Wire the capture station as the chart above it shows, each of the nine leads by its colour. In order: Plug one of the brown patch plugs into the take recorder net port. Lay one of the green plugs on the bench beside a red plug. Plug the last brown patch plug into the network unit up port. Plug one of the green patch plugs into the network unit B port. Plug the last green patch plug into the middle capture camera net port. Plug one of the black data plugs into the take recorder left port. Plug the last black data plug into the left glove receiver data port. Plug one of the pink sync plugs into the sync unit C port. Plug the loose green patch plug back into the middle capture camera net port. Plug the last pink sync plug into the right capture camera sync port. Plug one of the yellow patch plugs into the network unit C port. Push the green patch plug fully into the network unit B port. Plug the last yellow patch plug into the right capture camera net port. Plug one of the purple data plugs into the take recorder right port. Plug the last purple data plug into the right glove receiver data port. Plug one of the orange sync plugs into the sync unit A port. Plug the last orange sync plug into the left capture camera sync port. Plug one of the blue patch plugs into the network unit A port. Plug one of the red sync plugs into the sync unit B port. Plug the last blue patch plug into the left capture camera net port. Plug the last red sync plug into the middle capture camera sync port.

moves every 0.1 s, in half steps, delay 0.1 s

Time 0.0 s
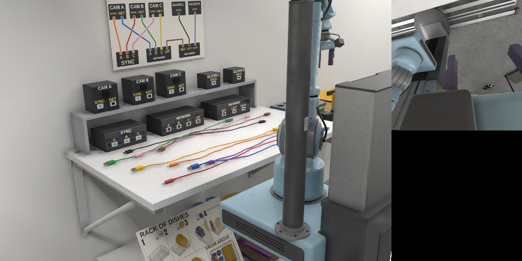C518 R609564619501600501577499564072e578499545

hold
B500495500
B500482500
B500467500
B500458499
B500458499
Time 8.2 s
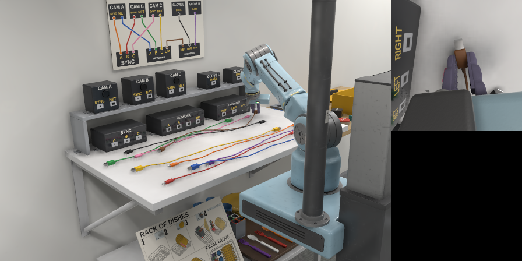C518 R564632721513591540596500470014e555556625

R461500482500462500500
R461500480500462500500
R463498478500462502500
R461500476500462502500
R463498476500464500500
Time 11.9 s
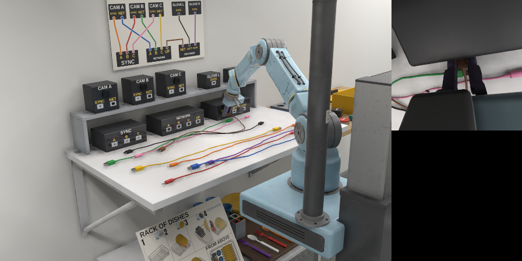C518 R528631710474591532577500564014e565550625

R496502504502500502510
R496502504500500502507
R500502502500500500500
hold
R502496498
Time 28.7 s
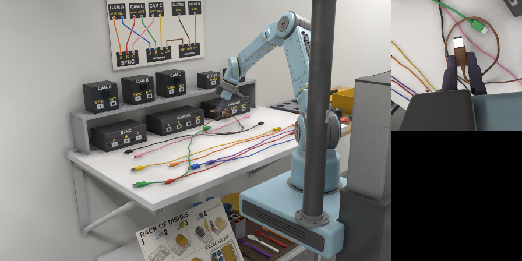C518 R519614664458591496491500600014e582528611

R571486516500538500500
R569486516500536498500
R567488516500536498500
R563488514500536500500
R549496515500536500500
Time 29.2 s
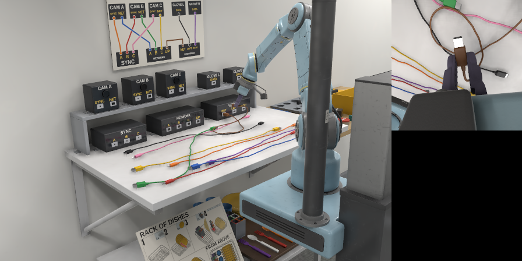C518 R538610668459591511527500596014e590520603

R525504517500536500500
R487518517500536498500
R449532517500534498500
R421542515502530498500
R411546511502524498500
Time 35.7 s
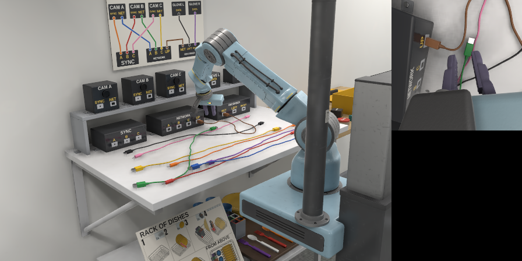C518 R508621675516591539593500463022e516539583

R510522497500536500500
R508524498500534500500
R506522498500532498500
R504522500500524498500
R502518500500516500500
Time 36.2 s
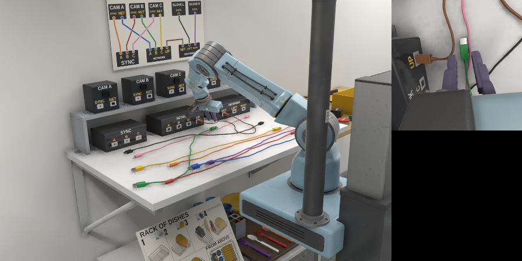C518 R510627674528591532575500434022e509549583

R502510500
R500504500500502500500
hold
hold
R500512498500496500500
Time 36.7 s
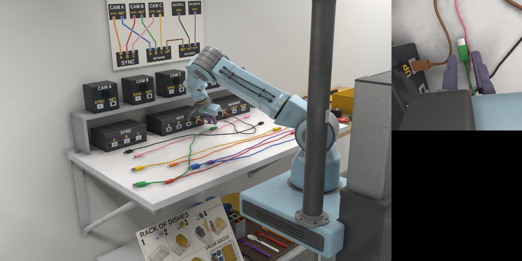C518 R510629674530591530570500429022e507553584

R498526498500492500500
R498530498500494500500
R500526500
R502514500
hold
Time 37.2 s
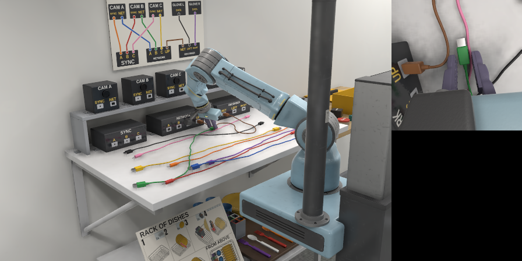C518 R510635674529591531573500432022e507555585

R500500500
R498500500500500500478
hold
hold
R500500500
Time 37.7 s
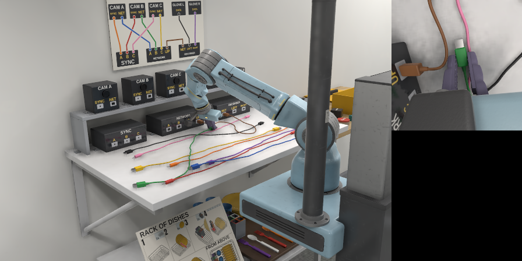C518 R510636674529591531573500431015e506555585

hold
hold
R500498500
R500488500
R500480500
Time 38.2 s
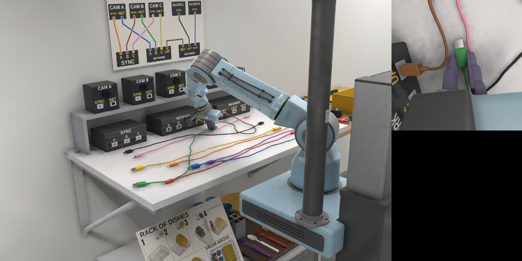C518 R510635674529591531573500431014e507555585

R500484500
hold
hold
R496490498500494500500
R492482498500488500500
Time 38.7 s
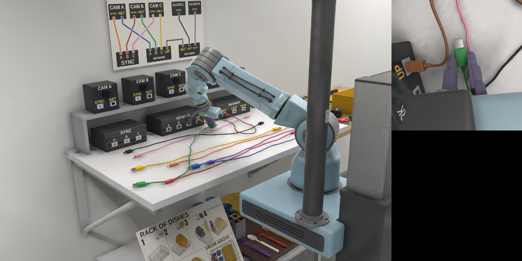C518 R510632674529591531573500432014e507553584

R486484495500480500500
R482494493500472500500
R477502491500466500500
R473506492500464502500
R473506492500464502500
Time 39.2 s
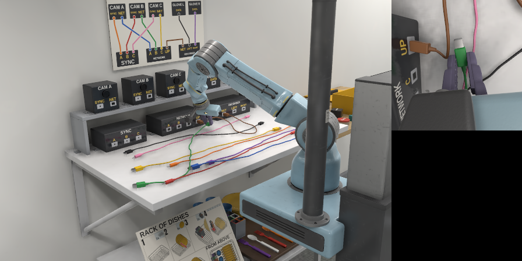C518 R505630672521591537588499452014e509548582

R473504492500464500500
R475506491500464500500
R475504489500462500500
R475502487500462500500
R475500487500464500500
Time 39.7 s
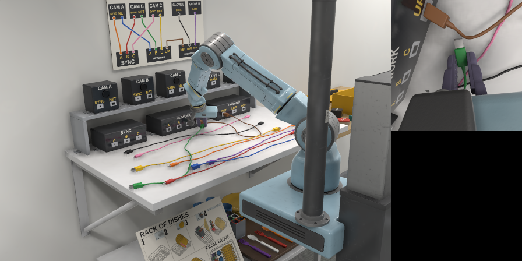C518 R498631670507591542599500485014e514541582

R475500487500464500500
R475500485500464502500
R477500485498464502500
R477498483498462500500
R475498483500462500500
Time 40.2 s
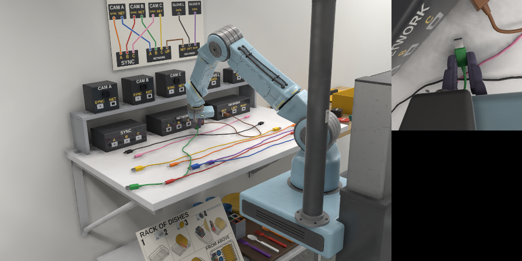C518 R491631666492591541598500520014e521536585

R473496484500464500500
R475498483500464500500
R477498481500464502500
R477496483500466502500
R479496487500470500500
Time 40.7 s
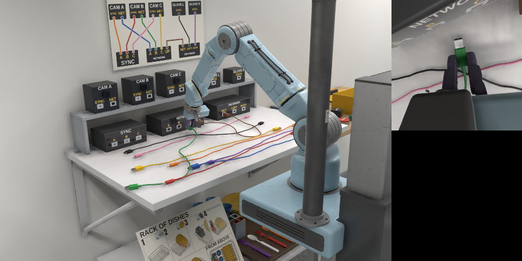C518 R484631661478590536585500552014e529532590

R480498497500478500500
R482500507498488500500
R488502507498494500500
hold
hold
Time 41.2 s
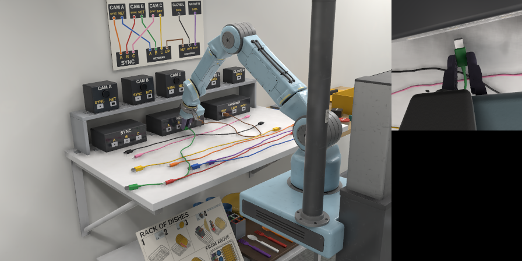C518 R480630661473591532577500564014e532533595

hold
hold
hold
hold
R498500502
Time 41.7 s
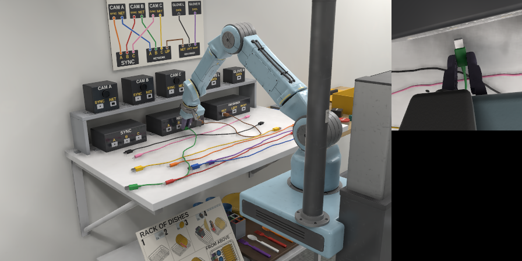C518 R480630661473591532577500564014e532533595

R494500504
R494500504
R494498504
R494498506
R494500506
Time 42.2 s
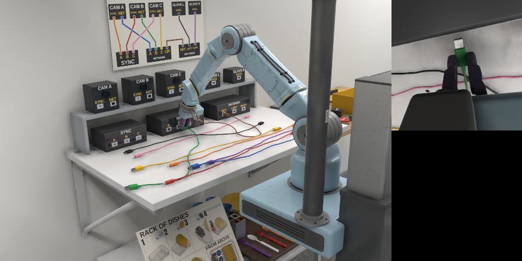C518 R479630662473591532577500564014e532533595

R494500506
R494500508
R492502508
R494502506
R492500508
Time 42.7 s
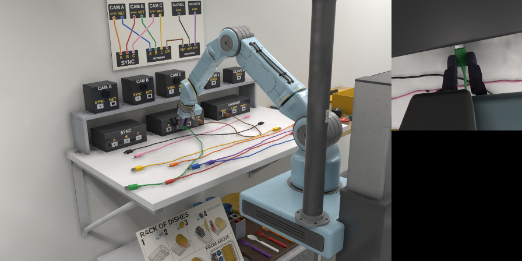C518 R477630664473591532577500564014e531535596

R491500511
R491500511
R491500511
R487500515
R485500517
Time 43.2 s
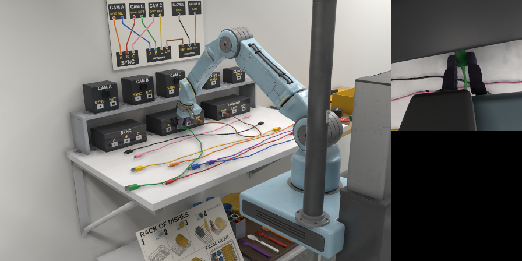C518 R477630665474591531577500564014e530536596

hold
hold
hold
R485500517
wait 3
R487502515506498506500
R491502511510498507500
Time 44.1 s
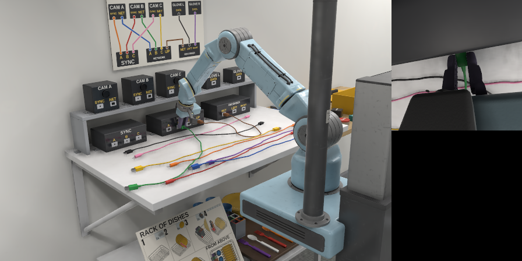C518 R476630665475592531577500563014e529537597

R493502510510498507500
R494500506506498506500
R494500506
R492500508
R491500511
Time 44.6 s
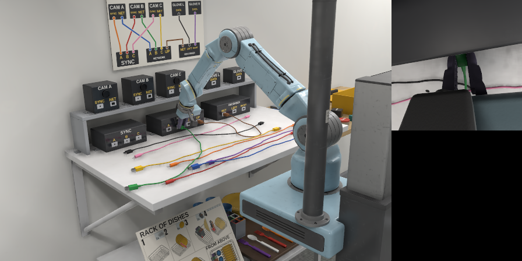C518 R476631666471589535577500564014e530536597

hold
hold
R492500508
R496500504504500504510
R496500504504500504507
hold
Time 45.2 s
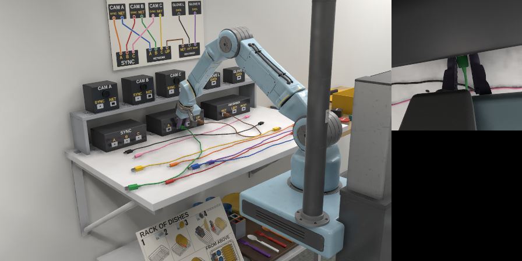C518 R475631666470588536577500564023e530536596

R502500500
R502498498
R504480494500498500500
R507460486500496500500
R518446465500490500500
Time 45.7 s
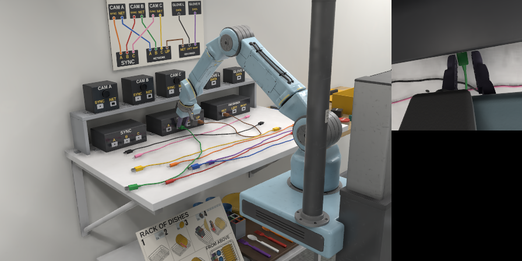C518 R476628666470588536576500565022e531535596

R525442440498480498500
R515452417498474498500
R498472400498474498500
R481490391500474498500
R473498387500474500500
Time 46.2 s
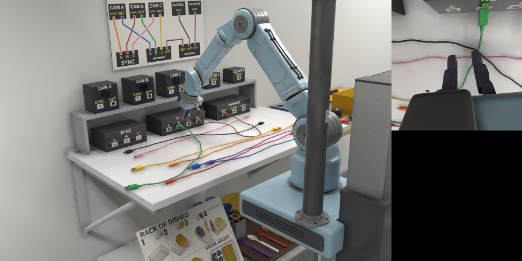C518 R478616645464589529562500578022e541521587

R469502390498474500500
R470504392498474498500
R470504392498474498500
R470502392500474498500
R470502392500474498500
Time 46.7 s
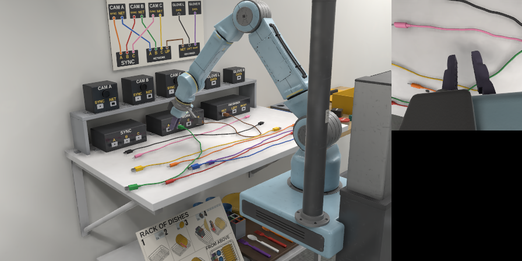C518 R469617615459589519541500591022e541515576

R470502392498476500500
R472504391498476500500
R471504390500474498500
R469502390500474498500
R469502390500476498500
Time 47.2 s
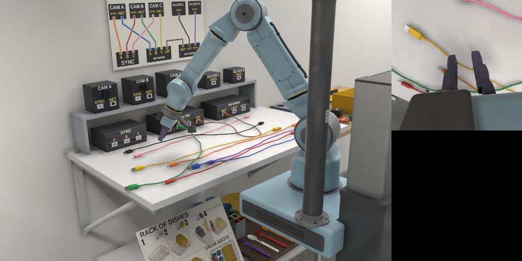C518 R461618584457590508518499598022e537513565

R472502391500476500500
R472502391498474500500
R472504391498474498500
R469504390500474498500
R471504390500474498500
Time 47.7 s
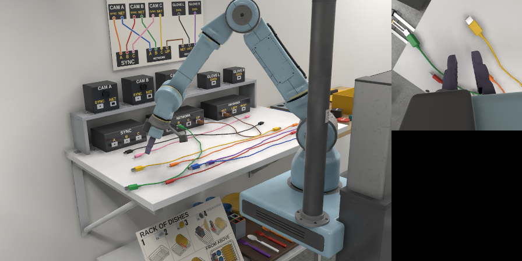C518 R452618554457590497494500600022e532514555

R472506395500476500500
R477526409500478500500
R482544427500480500500
R490548461500486500500
R495540484500490500500
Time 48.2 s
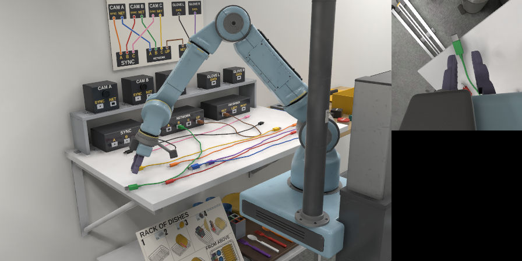C518 R445625530459591489473500596022e522519545

R500522498
hold
hold
hold
R500506500500496500500
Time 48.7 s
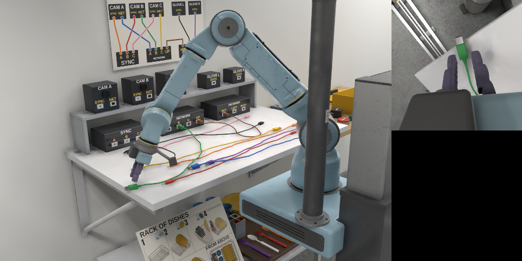C518 R445629529460591488470500595022e519522545

R500514498500490500500
R500522498500488500500
R500526498498492500500
R500526498500496500500
R500522500
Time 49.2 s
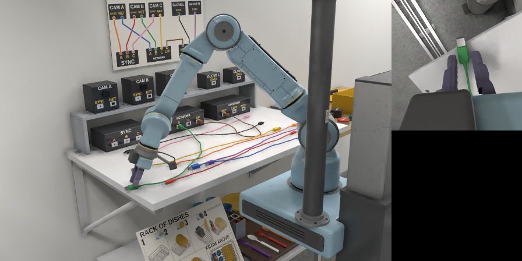C518 R445634529461591485464500593022e516525549

R500512500
hold
R500500500500500500490
R500500500500500500478
hold
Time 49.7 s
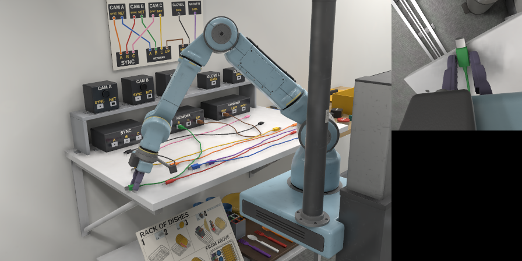C518 R445636529461591485463500593016e514526549

hold
hold
hold
R500498500
R500482504500504500500
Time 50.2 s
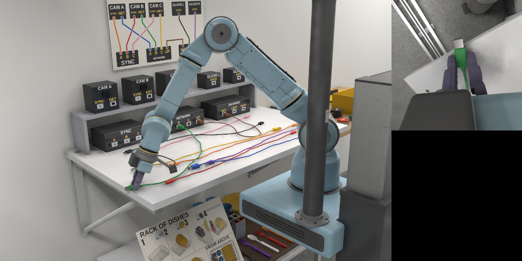C518 R445636529461591485463500593014e514526549

R500460508500508500500
R503436518500514500500
R506418530500524500500
R510410541500530500500
R511410551500532500500
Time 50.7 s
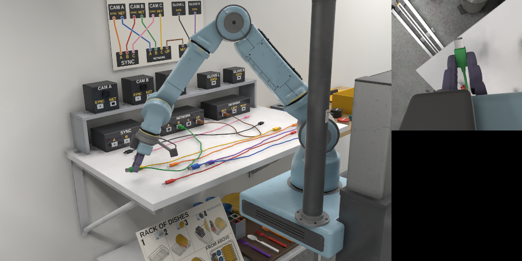C518 R446621534459591491477500597014e523519546

R512416563500534500500
R516426573500534498500
R519438587500534498500
R522454597500534500500
R522470601502532500500
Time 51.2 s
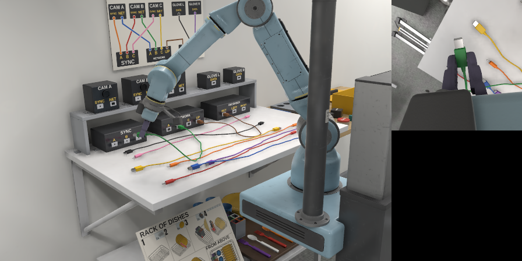C518 R451600554458591503509500600014e538508545

R526478605502532500500
R524486607500530500500
R524492605500528500500
R526494607500528500500
R526494607500528500500e499504518
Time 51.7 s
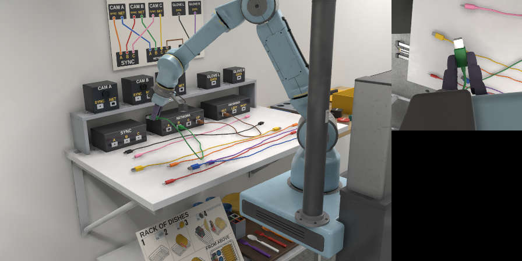C518 R458596583461591516537500593014e543507550

R526494607500528500500
R524494605502526500500
R524494607502528500500
R516494607500528500500
R502496606500524500500
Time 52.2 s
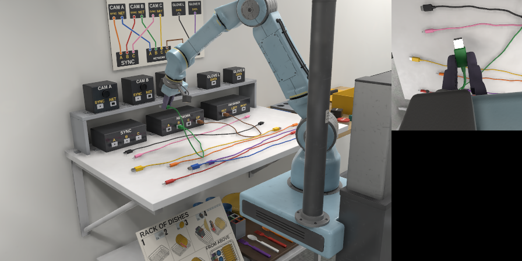C518 R466594612466591526561500580014e542508557

R490498605500522500500
R472500602500520500500
R458500595502516500500
R449502585502512500500
R448502571500508500500
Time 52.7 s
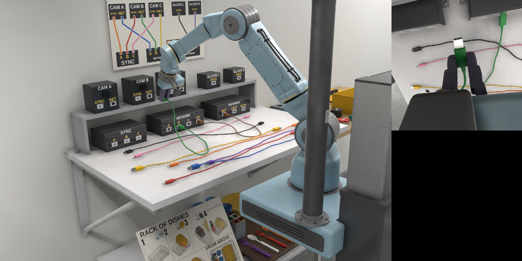C518 R461593638472591531573500568014e531519570

R457502553500506500500
R472502534
R485500515502502502500
R494500504
hold
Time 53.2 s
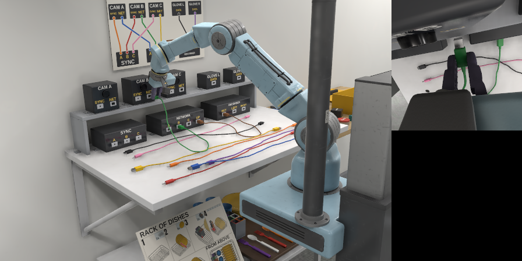C518 R451594651473591533577500564014e522530579

hold
R500500500
R496500502
R494500506
R492500508
R492500508
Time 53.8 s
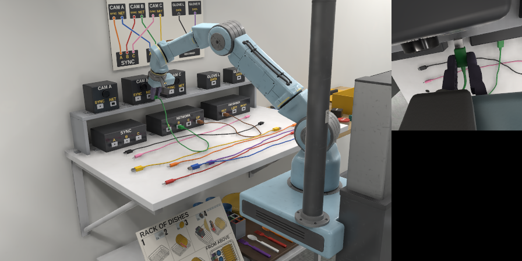C518 R451594652473591533577500564014e522531579

R494500506
R494500506
R494500508
R494500508
R492500508
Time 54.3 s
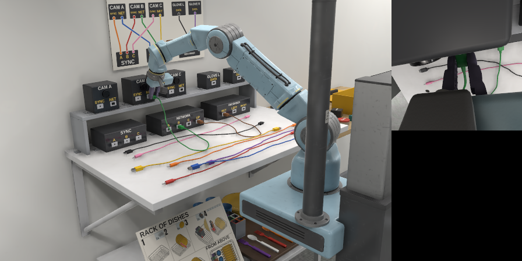C518 R449594653473591533577500564014e520533581

R493500510
R493500510
R491500513
R489500513
R489500513
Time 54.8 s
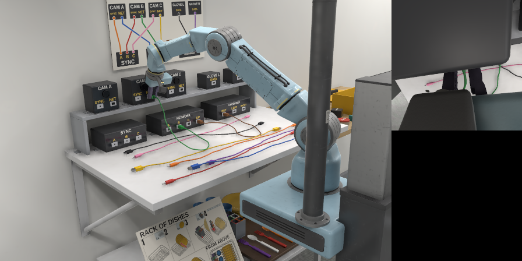C518 R448594655474591532577500564014e519536582

R493500510
hold
hold
R496500506
R498500502502500502510
R498500502502500502507
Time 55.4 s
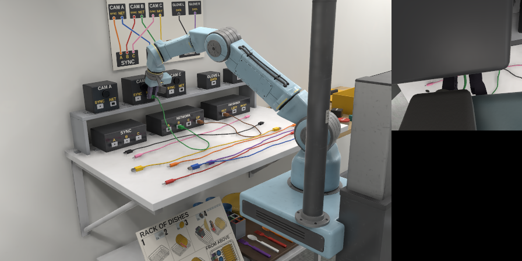C518 R447594655474591532577500564014e519536583

hold
hold
R502498500
R508484492
R515472479500504500500
R536476460500512500500
